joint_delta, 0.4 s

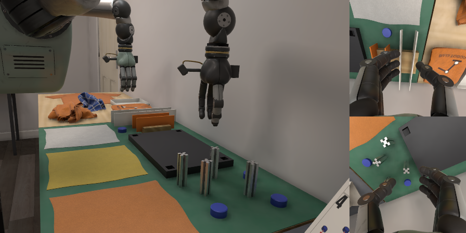R joints 124 44 -120 120 -73 17 96, 465 -221 171, 0 0 -100, 40 92 0, 49, tips 0 -34 145, 23 32 147, 0 32 147, -23 32 147. L joints 137 68 -130 129 -83 15 56, 401 351 174, 1 -1 -100, 0 100 -1, 33, tips 0 26 145, 23 -24 147, 0 -24 147, -23 -24 147. Torso joints 656. Base. Camera 66 -795 330, 44 87 -23, 90 -44 4

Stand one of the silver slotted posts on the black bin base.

R476500492490512476495500t500500500i500500500m500500500r500500500 L497497500496502500499499t500500500i500500500m500500500r500500500 B500500500
